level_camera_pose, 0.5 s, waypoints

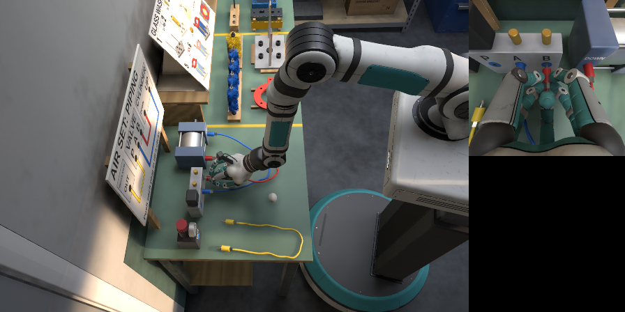R -128 1097 558, -76 65 2, 54 62 57, 19, tips 0 -20 147, 19 -6 147, 8 9 150, 13 -17 93, -11 -4 150. Base. Camera 1150, -5 86 50, 100 6 0
R468774389424565502554562557019t500500500i500500500m500500500r500500500l500500500 B500500500

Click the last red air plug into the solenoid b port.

R464772390423564503554562557004m490487491l514505492
